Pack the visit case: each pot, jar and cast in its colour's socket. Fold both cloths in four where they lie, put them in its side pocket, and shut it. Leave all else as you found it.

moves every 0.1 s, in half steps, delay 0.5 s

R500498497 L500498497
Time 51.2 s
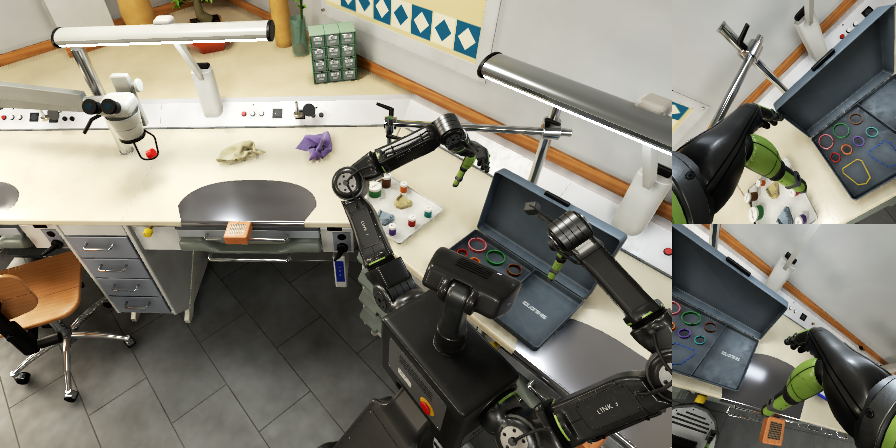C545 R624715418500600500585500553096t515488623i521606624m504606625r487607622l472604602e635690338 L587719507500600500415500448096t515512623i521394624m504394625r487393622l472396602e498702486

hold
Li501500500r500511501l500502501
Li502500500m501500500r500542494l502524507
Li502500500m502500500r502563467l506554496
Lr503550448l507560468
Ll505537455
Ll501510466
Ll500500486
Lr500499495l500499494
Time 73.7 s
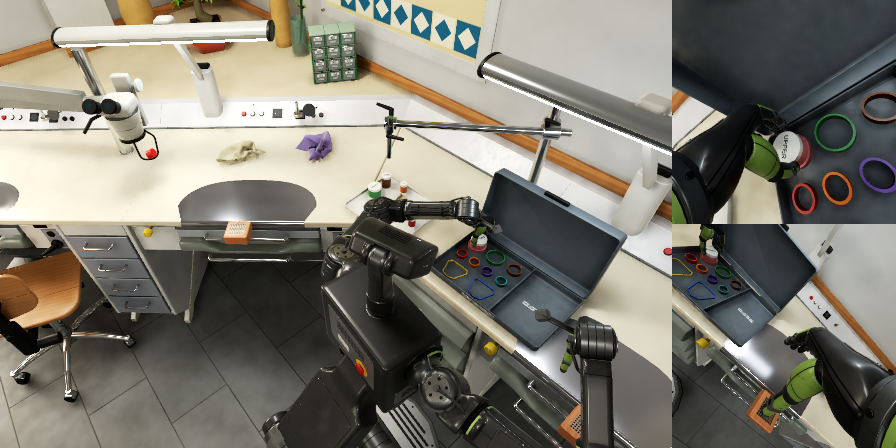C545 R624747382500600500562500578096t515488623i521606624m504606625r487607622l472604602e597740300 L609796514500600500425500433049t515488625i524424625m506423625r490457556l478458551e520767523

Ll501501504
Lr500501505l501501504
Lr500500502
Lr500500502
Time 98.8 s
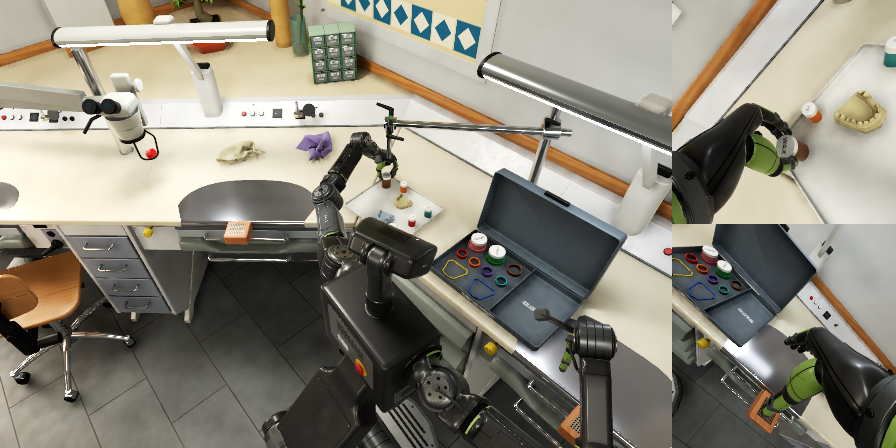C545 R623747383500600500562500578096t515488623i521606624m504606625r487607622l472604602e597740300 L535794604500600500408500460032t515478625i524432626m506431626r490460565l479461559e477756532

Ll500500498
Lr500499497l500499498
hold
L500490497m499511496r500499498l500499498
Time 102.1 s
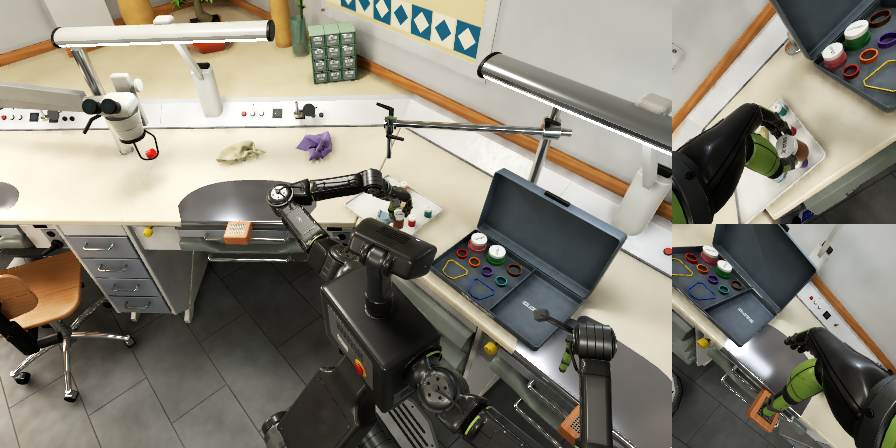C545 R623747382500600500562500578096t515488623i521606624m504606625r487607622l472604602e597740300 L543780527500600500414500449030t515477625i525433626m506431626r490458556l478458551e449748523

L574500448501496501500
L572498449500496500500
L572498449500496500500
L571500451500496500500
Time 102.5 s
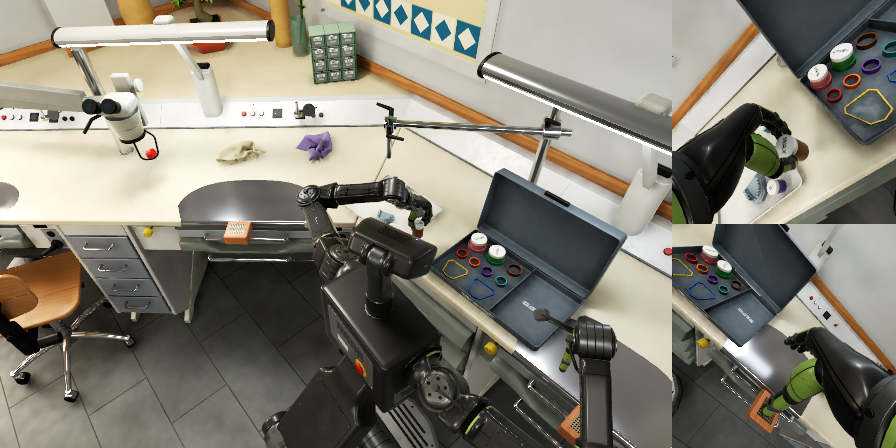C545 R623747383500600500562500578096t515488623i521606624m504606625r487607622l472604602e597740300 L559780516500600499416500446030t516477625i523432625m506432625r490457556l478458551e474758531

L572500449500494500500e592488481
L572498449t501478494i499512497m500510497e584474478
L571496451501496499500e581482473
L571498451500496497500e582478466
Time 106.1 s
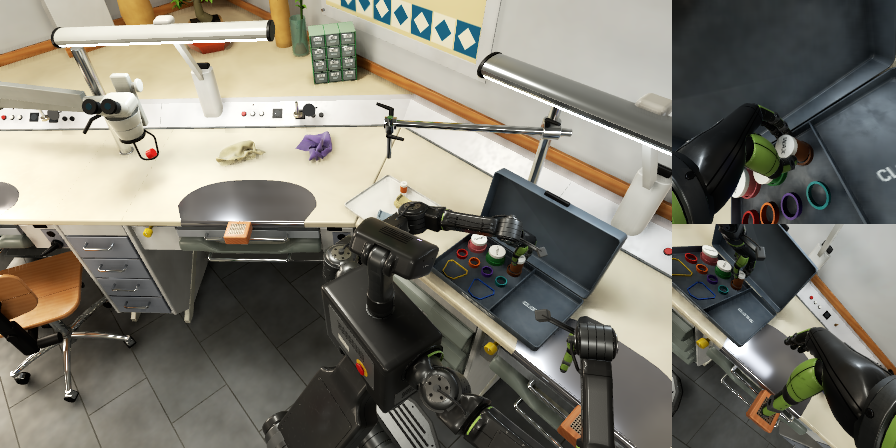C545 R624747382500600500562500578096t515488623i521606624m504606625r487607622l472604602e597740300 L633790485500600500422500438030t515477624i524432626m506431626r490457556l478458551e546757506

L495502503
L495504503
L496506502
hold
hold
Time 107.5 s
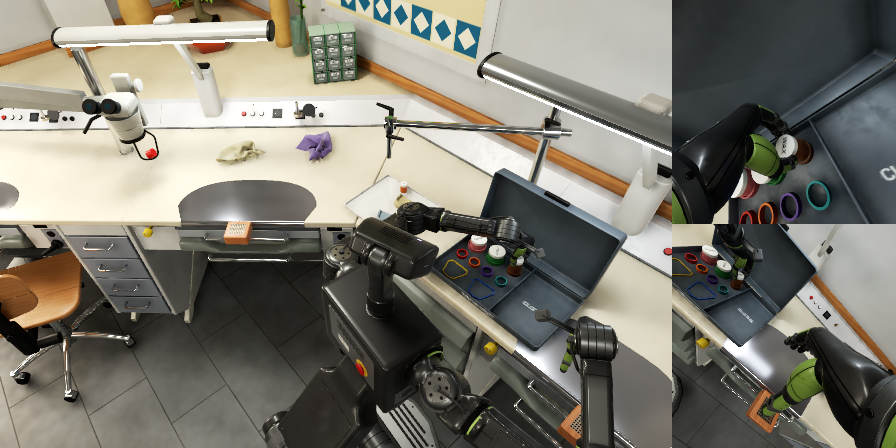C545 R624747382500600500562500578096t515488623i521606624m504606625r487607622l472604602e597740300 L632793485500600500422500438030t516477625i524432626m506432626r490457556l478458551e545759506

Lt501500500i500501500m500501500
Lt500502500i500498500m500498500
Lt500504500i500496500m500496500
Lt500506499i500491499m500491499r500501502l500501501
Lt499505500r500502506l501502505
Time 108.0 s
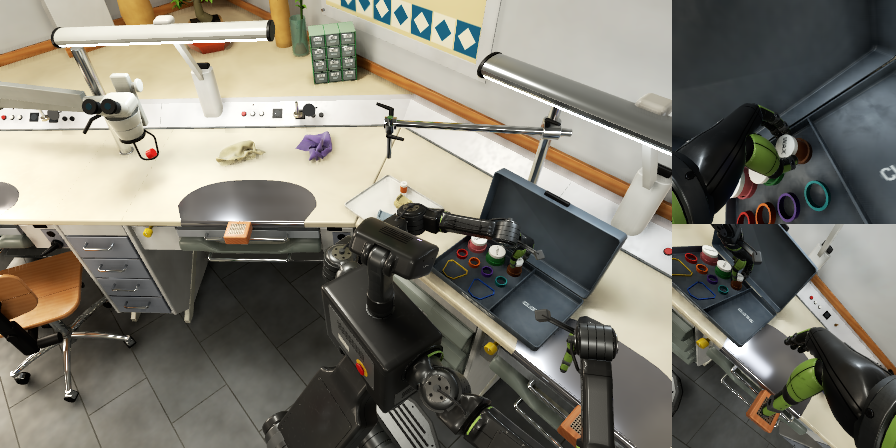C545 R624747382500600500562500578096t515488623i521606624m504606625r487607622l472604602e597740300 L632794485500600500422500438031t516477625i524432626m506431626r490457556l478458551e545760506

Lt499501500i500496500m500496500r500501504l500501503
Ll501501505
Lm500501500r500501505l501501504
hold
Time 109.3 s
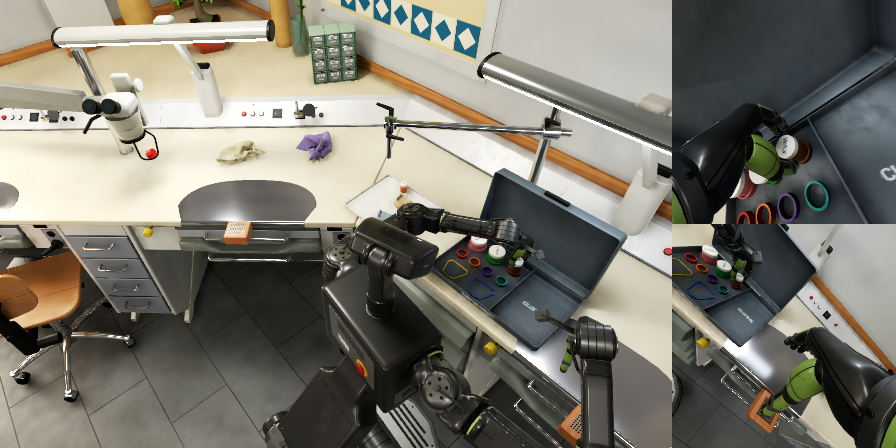C545 R624747382500600500562500578096t515488623i521606624m504606625r487607622l472604602e597740300 L632794485500600500422500438045t515483625i524423626m506423625r490460566l478461559e545760506

L437474508
L425484521500502500500
L420492536499504501500
L417498541499506501500
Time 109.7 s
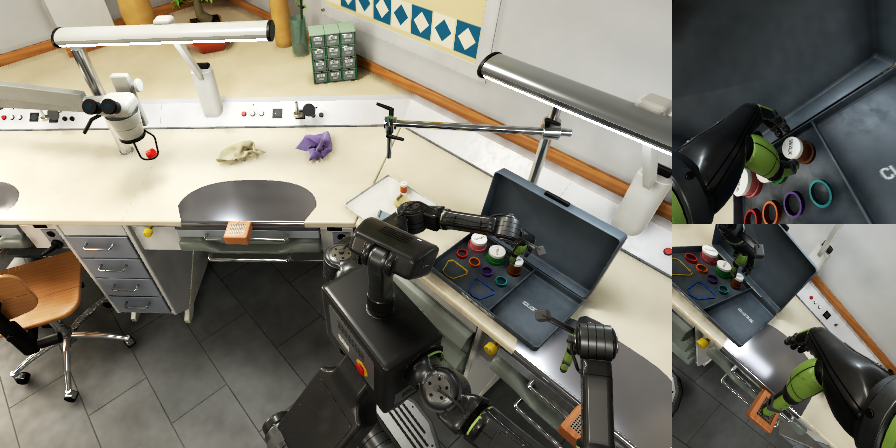C545 R624747382500600500562500578096t515488623i521606624m504606625r487607622l472604602e597740300 L631787485501600500422500438045t515483625i524423626m506423625r490460566l478461559e545756507

L418500544500506500500
L418500544500506500500
L418498544499506501500
L418498544500506503500e413498535
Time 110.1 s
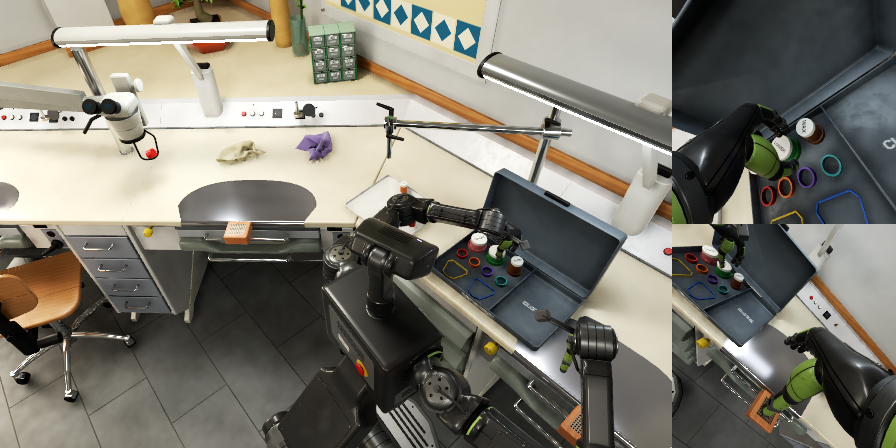C545 R623747382500600500562500578096t515488623i521606624m504606625r487607622l472604602e597740300 L616784489501600500421501439045t515483625i524423626m506423625r490460566l478461559e535756516

L418498544501506501500e410494529
L418500544500506500500e399496526
L418500544499506501500
L418498544499506501500
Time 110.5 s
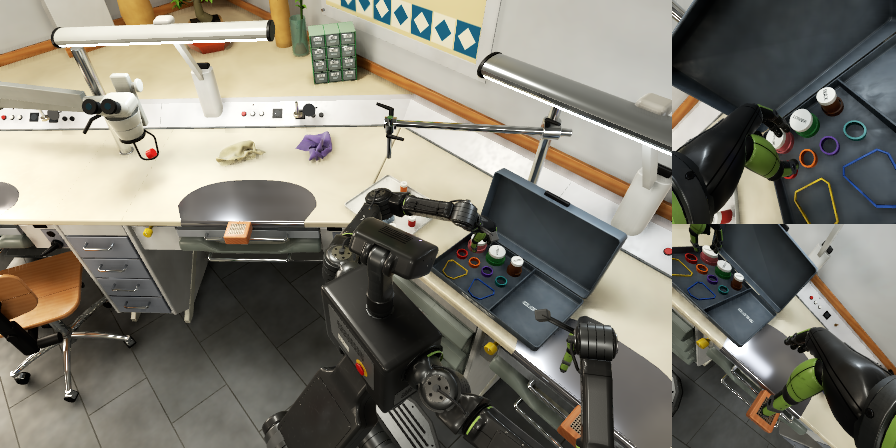C545 R623747382500600500562500578096t515488623i521606624m504606625r487607622l472604602e597740300 L599784498501600500418501442045t515483625i524423626m506423625r490460566l478461559e517758526

L419498543500506500500
L419498543500504500500
L418498544500504500500
L418498544500506500500
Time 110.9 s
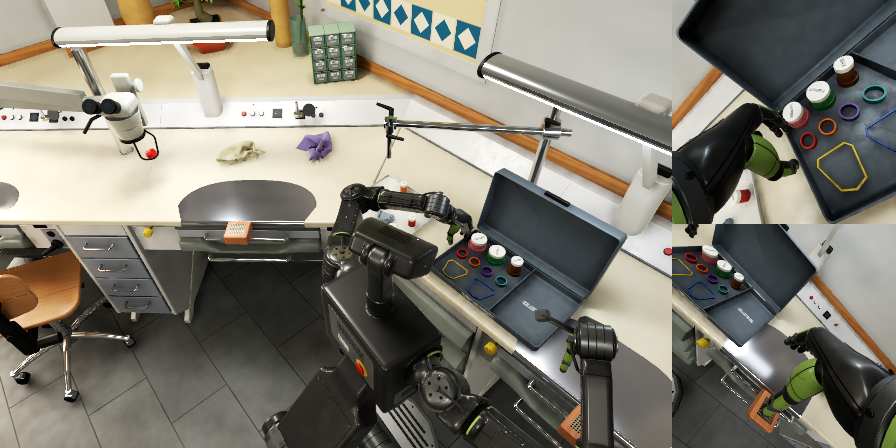C545 R623747382500600500562500578096t515488623i521606624m504606625r487607622l472604602e597740300 L581784508500600500416500446045t515483625i524423626m506423625r490460566l478461559e496757532

L416498543500506500500
L419498543500506500500
L419500543500506500500t500499500
L420500544499506501500
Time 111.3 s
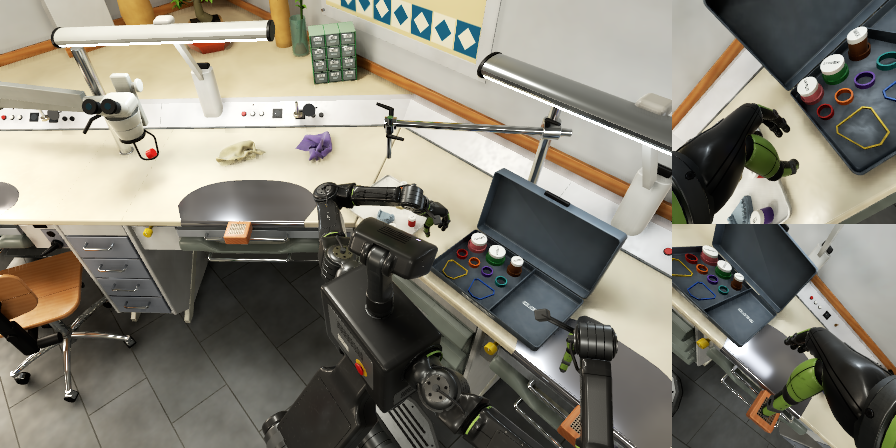C545 R623747382500600500562500578096t515488623i521606624m504606625r487607622l472604602e597740300 L564784517500600500414501449045t515483625i524423626m506423625r490460566l478461559e472755531

L428500554499508501500
L441502566500510500500
L450504576500512500500e469490475
L453504579500514500500e484500485
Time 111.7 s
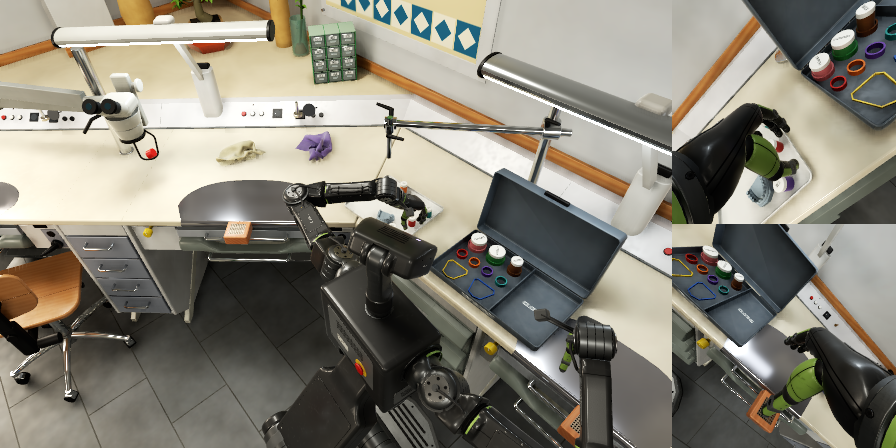C545 R623747382500600500562500578096t515488623i521606624m504606625r487607622l472604602e597740300 L546785526500600500411501454045t515483625i524423626m506423625r490460566l478461559e449748523

L456504579500514500500
L455506578500514500500
L455506578501514501500
L455504578501514501500
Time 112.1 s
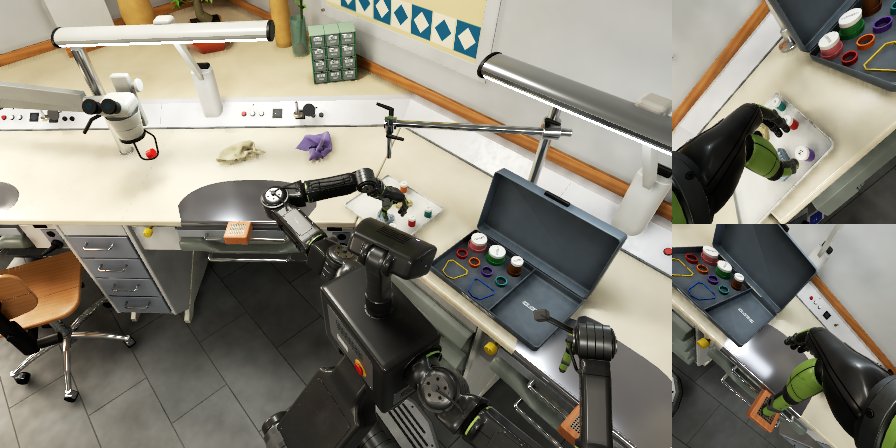C545 R623747382500600500562500578096t515488623i521606624m504606625r487607622l472604602e597740300 L533785540500600500408500460044t515483625i524423626m506423625r490460566l478461559e437743514

L470508578500514500500
L500514581500510500500
L523518582501508501500
L532518582501508501500
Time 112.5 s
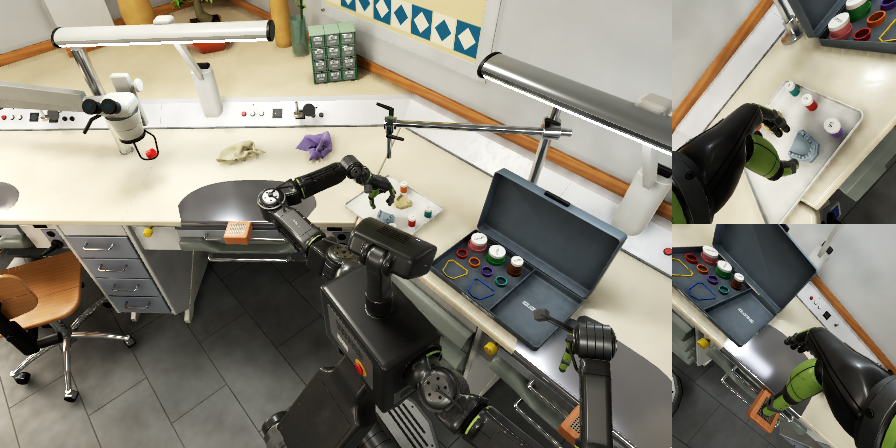C545 R623747382500600500562500578096t515488623i521606624m504606625r487607622l472604602e597740300 L523786557500600500405500470044t515483625i524423626m506423625r490460566l478461559e436743513

L541514571
L557506551
L570500536503500500500
L574498528
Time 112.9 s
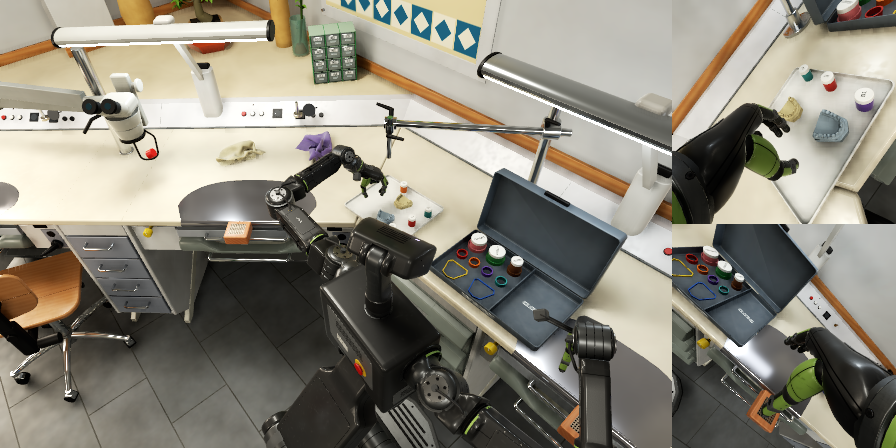C545 R623747382500600500562500578096t515488623i521606624m504606625r487607622l472604602e597740300 L521789575500600499403500477044t515483625i524423626m506423625r490460566l478461559e445747520

L571498526
L564500522500500500500
L553498518
L540498512e547494504
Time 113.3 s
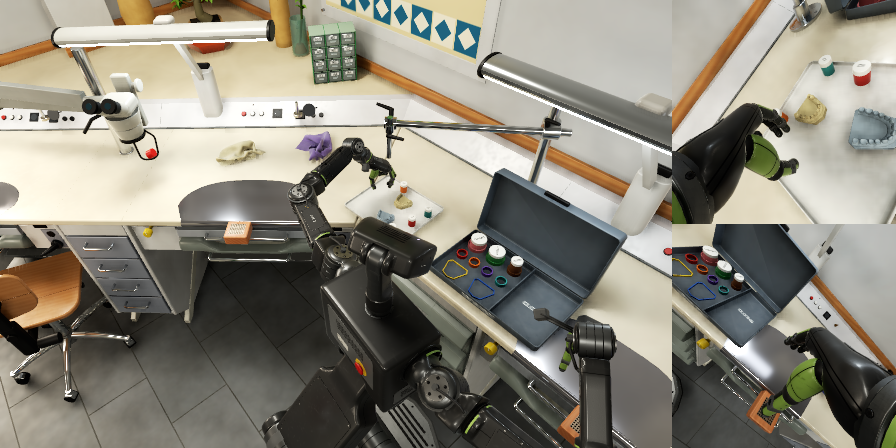C545 R623747383500600500562500578096t515488623i521606624m504606625r487607622l472604602e597740300 L533792588500600499402500480044t515483625i524423626m506423625r490460566l478461559e462752528

L529498507
L517498502
L510498498
hold
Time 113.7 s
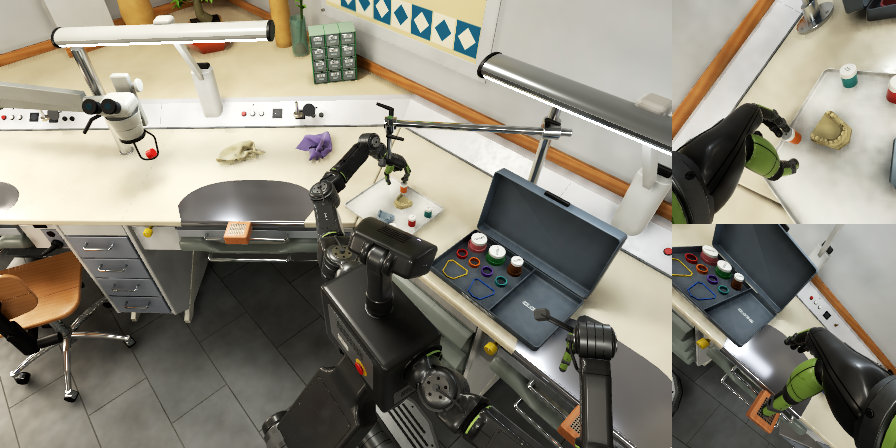C545 R623747383500600500562500578096t515488623i521606624m504606625r487607622l472604602e597740300 L547792593500600499402500480044t515483625i524423626m506423625r490460566l478461559e479754532

hold
hold
L499498499
L499500499t500499500i500501500
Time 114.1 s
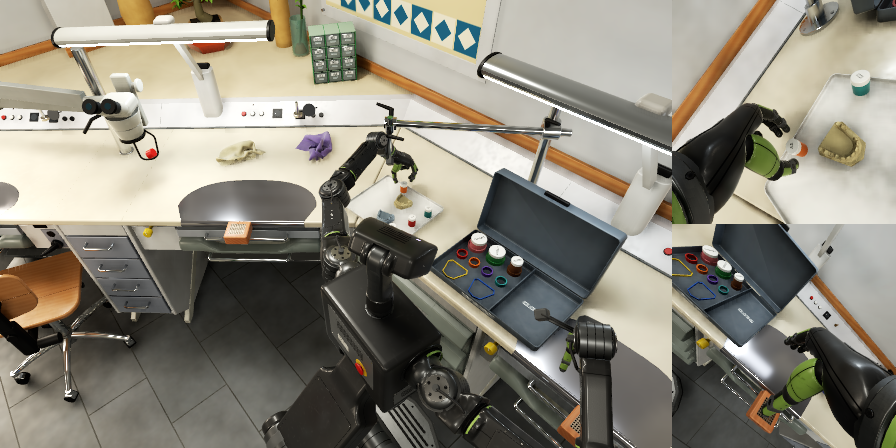C545 R623747383500600500562500578096t515488623i521606624m504606625r487607622l472604602e597740300 L551792594500600500402500480044t515483625i524423626m506423625r490460566l478461559e484753532

L500508500t500494499i499503499m500503499r500500499
L501520499t500498500i500502500m500503500r500499500
L501526499t500495500i500503500
L501522499t500501500i500501500r500500501
L501512499
Li500499500
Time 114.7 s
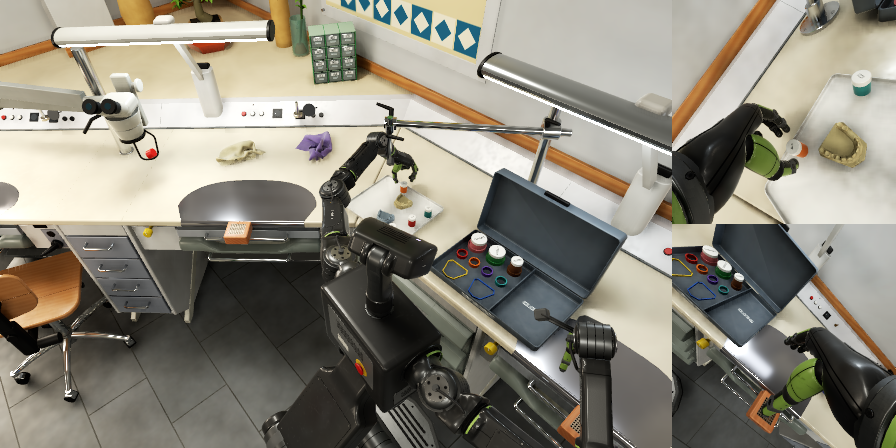C545 R623747383500600500562500578096t515488623i521606624m504606625r487607622l472604602e597740300 L552792594500600500402500480044t515482625i524424626m506423625r490460566l478461559e484753532

L500498497
Lt500495500i500505500m500506500
Lt500489500i500512500m500512500
Lt500489500i500512500m500512500
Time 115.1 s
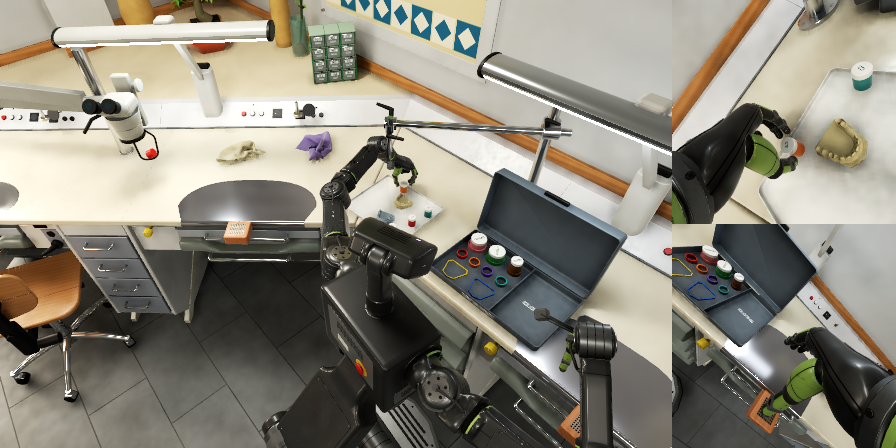C545 R623747383500600500562500578096t515488623i521606624m504606625r487607622l472604602e597740300 L552798594500600500402500480037t515479624i524427625m506426625r490460566l478461559e484755532

Lt500490500i500510500m500505500
Lt500497499i500501499m500501499
Lt501489496i499504498m500504497r500500498l501500499
Lt502482494i498507497m499509496r500500497l501500497
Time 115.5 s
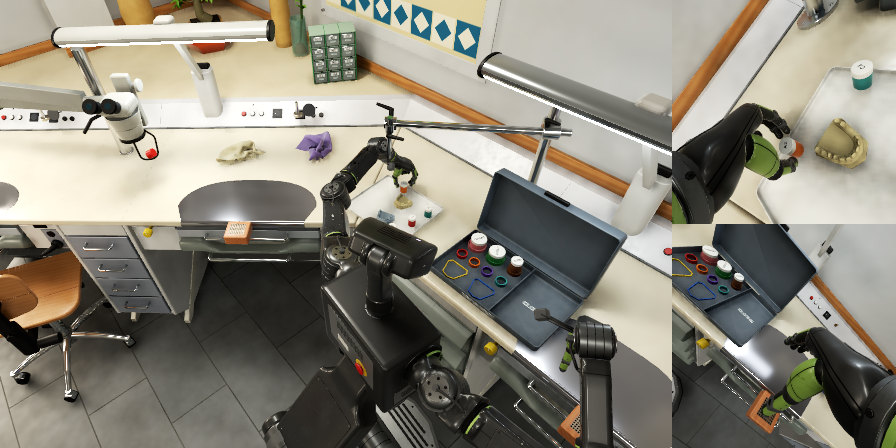C545 R623747383500600500562500578096t515488623i521606624m504606625r487607622l472604602e597740300 L552798594500600500402500480033t515477624i524429625m506430625r490460566l478461559e484755532

Lt502481494i498509497r500500497
Lt502481494i498511497m500510496r500500497l501500497
Lr500500497
Lr500500497l500500498
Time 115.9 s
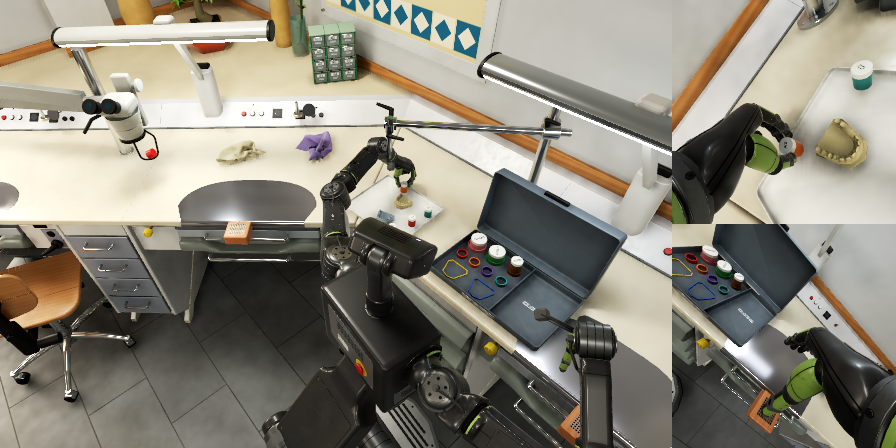C545 R623747383500600500562500578096t515488623i521606624m504606625r487607622l472604602e597740300 L552798594500600500402500480022t515473625i524435626m506435626r490460566l478461559e484755532

Lr500500497l500500498
hold
Lr500499497l500499498
hold
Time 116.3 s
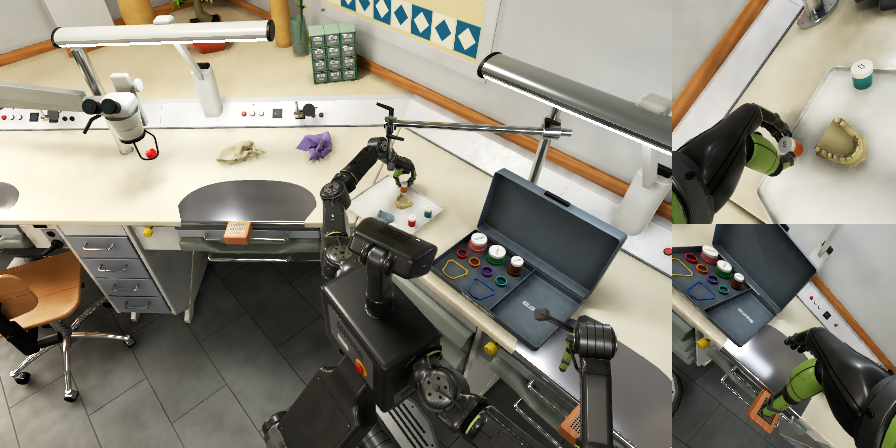C545 R623747383500600500562500578096t515488623i521606624m504606625r487607622l472604602e597740300 L552798594500600500402500480020t515471624i524436625m506436625r490460562l479461556e484756532

L500496497
L501496496r500499499l500499499
hold
hold
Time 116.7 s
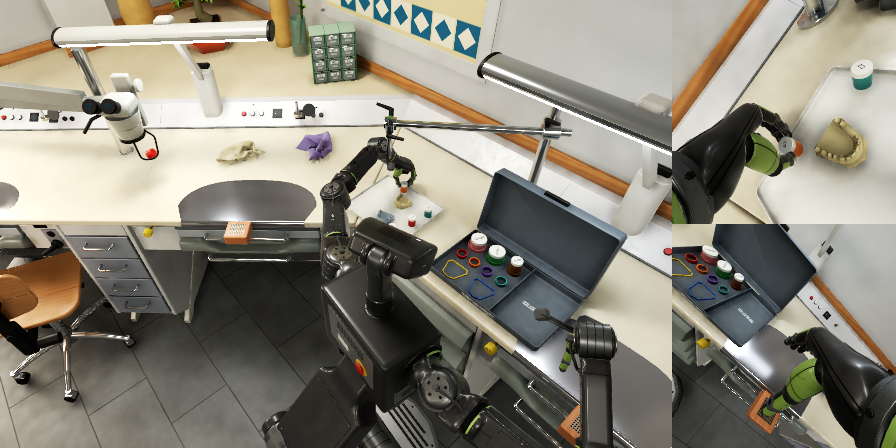C545 R623747383500600500562500578096t515488623i521606624m504606625r487607622l472604602e597740300 L552798594500600500402500480020t515471624i524436625m507436625r490460559l479460553e484755532

Lm499509497r499499499l500499499
hold
L499494499
L496490499
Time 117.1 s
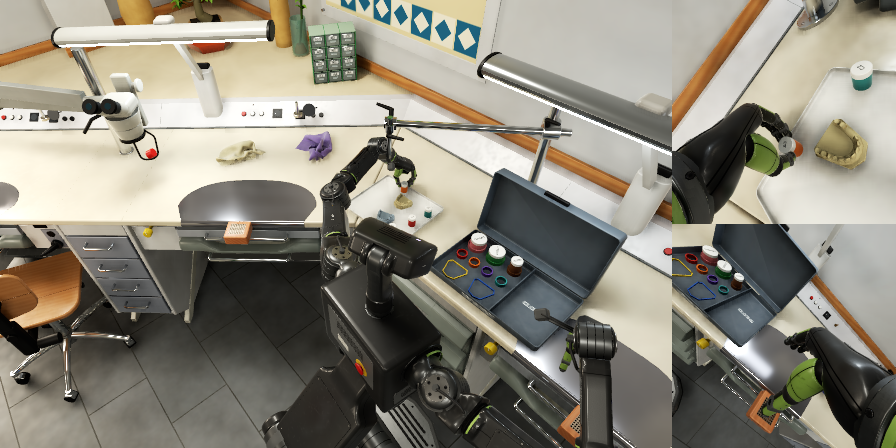C545 R623747383500600500562500578096t515488623i521606624m504606625r487607622l472604602e597740300 L552798594500600500402500480020t515471624i524436625m507436625r490459557l478459552e484755532

L493484499
L486476498
L470476495
L450480490
L434486484
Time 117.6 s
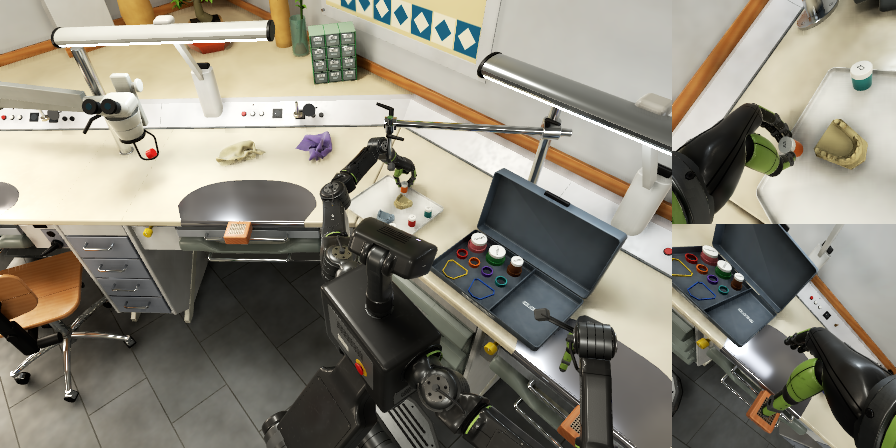C545 R623747383500600500562500578096t515488623i521606624m504606625r487607622l472604602e597740300 L552798594500600500402500480020t515471624i524436625m506436625r490458556l478458551e484755532

L426488474
L423488466500500500500
L423488460
L432486450500498500500
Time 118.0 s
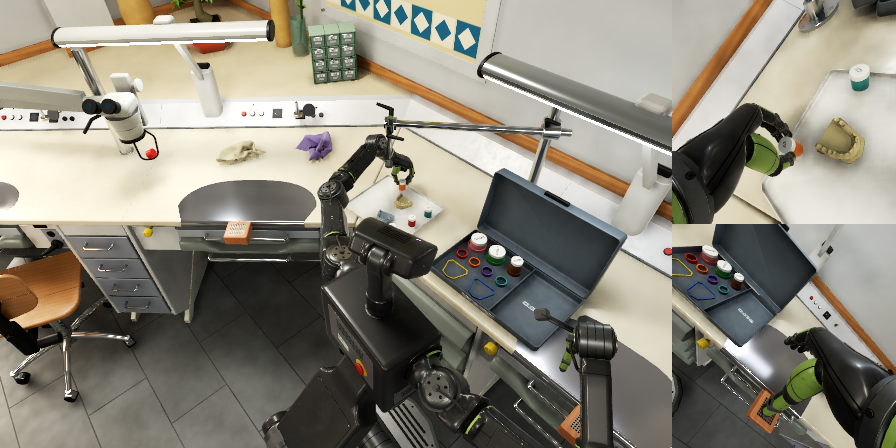C545 R623747383500600500562500578096t515488623i521606624m504606625r487607622l472604602e597740300 L548794594500600500402500480020t515471624i524436625m506436625r490458556l478458551e478754532

L447480436500496500500
L460474424500492500500
L469470421500490500500
L485474417497490500500
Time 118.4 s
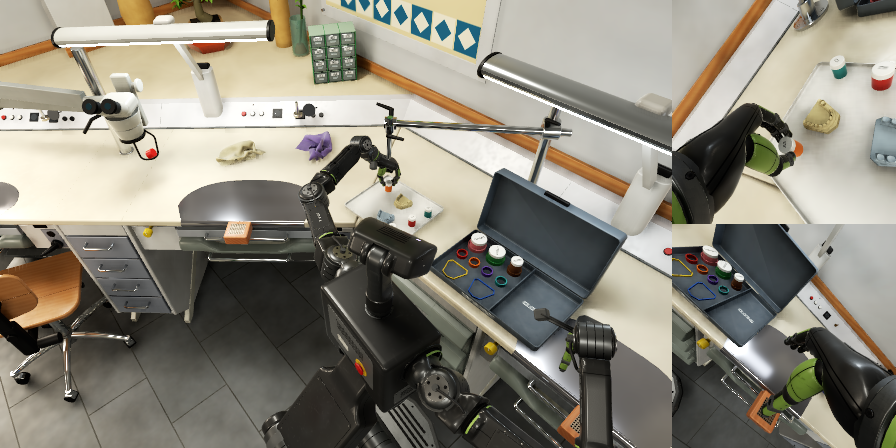C545 R623747383500600500562500578096t515488623i521606624m504606625r487607622l472604602e597740300 L532792588500600500402500480020t515471624i524436625m506436625r490458556l478458551e459752527

L511482419497490500500e462490471
L529490419499490501500
L538490419500488500500
L539494420500488500500
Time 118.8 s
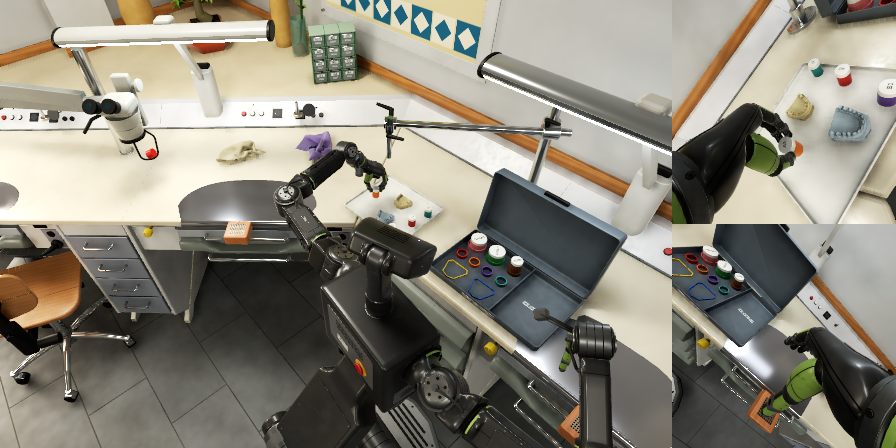C545 R623747383500600500562500578096t515488623i521606624m504606625r487607622l472604602e597740300 L521788574500600501403500475020t515471624i524436625m506436625r490458556l478458551e441745517

L542494423500488500500
L548494425499488499500
L554496428497488500500
L557500427499488501500
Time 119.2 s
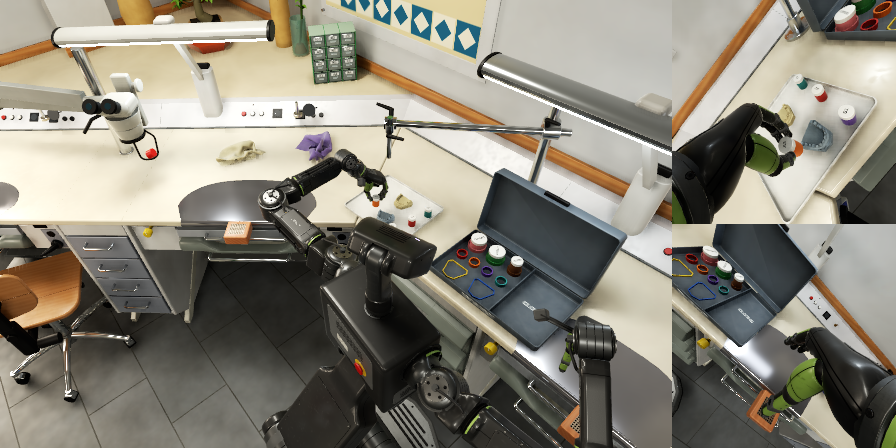C545 R623747382500600500562500578096t515488623i521606624m504606625r487607622l472604602e597740300 L523785556500600500405500468020t515471624i524436625m506436625r490458556l478458551e435742512

L558500429500486500500
L560500433499488499500
L567500440499490499500
L573500445500492500500
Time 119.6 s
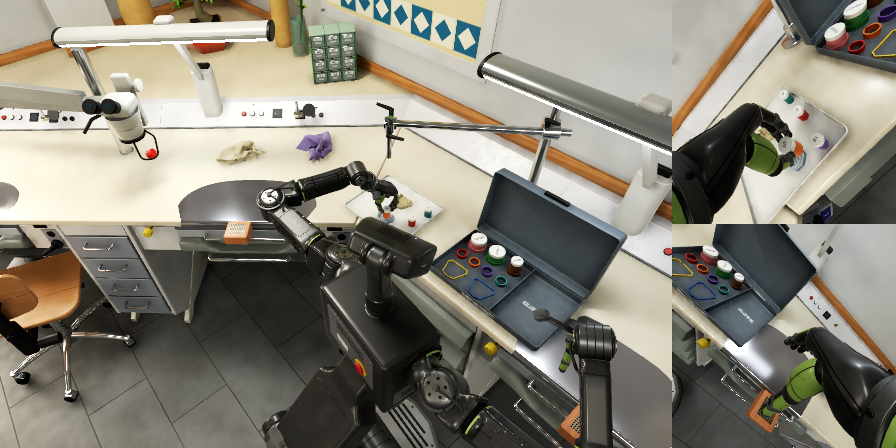C545 R623747382500600500562500578096t515488623i521606624m504606625r487607622l472604602e597740300 L532784540500600500409501459020t515471624i524436625m506436625r490458556l478458551e437743515

L574500448499492501500
L572500446499492501500
L573500445500492500500
L573500445500492500500
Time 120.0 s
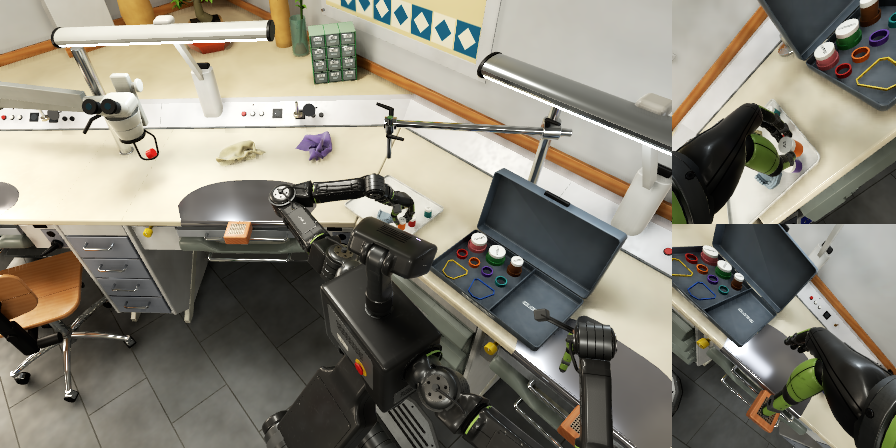C545 R623747382500600500562500578096t515488623i521606624m504606625r487607622l472604602e597740300 L545784525500600500413500451020t515471624i524436625m506436625r490458556l478458551e451748524

L571500445500490500500
L571500445500490500500e615510498
L572500446501492499500
L570502452503494500500
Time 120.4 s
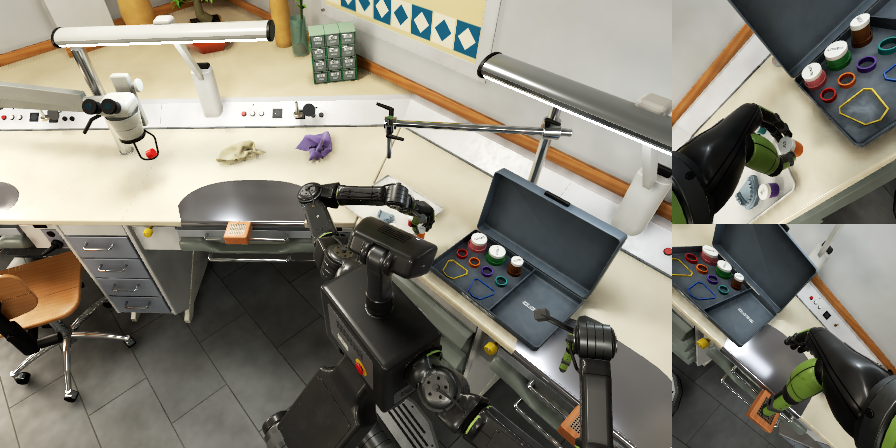C545 R623747382500600500562500578096t515488623i521606624m504606625r487607622l472604602e597740300 L561784513500600500416500446020t515471624i524436625m506436625r490458556l478458551e475756531

L566504459500494500500
L565510472
L561516485
L553518494
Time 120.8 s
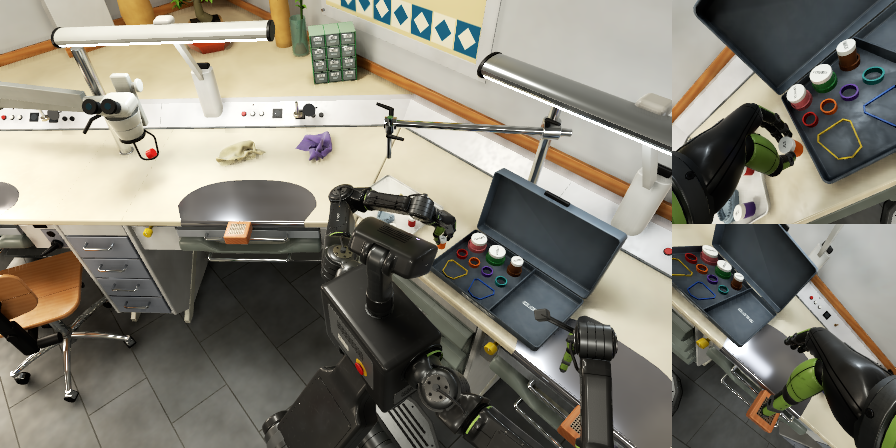C545 R623747382500600500562500578096t515488623i521606624m504606625r487607622l472604602e597740300 L577784502500600500420500440020t515471624i524436625m506436625r490458556l478458551e500759531

L540518501
L526518504
L517520508
L510516507
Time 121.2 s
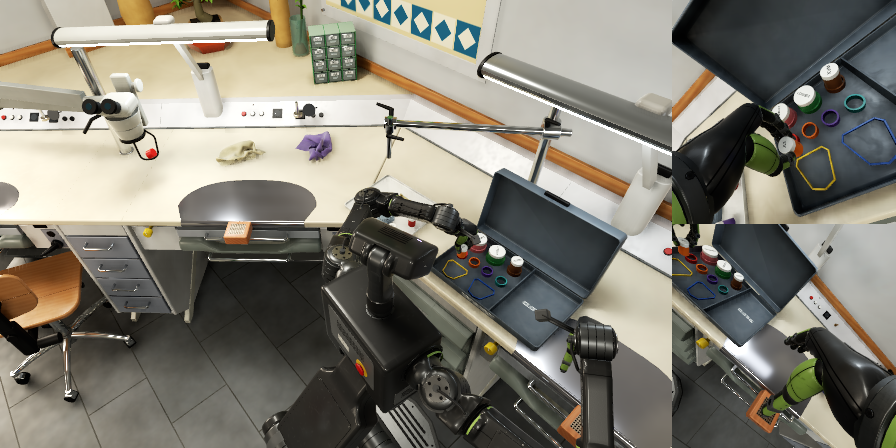C545 R624747382500600500562500578096t515488623i521606624m504606625r487607622l472604602e597740300 L592786494500600500422500438020t515471624i524436625m506436625r490458556l478458551e517761526

L506510505
L503504503t501482495r500499500
hold
hold
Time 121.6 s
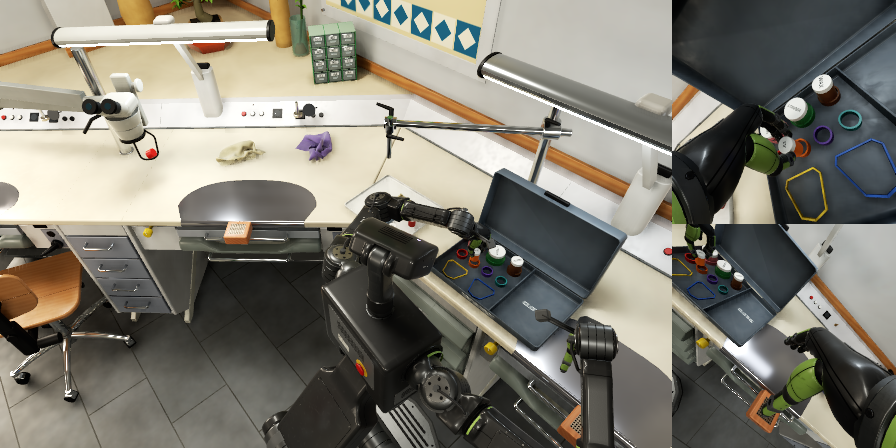C545 R624747382500600500562500578096t515488623i521606624m504606625r487607622l472604602e597740300 L600790494500600500422500438020t515471624i524436625m506436625r490458556l478458551e521763524

hold
hold
L496498502
L495500503
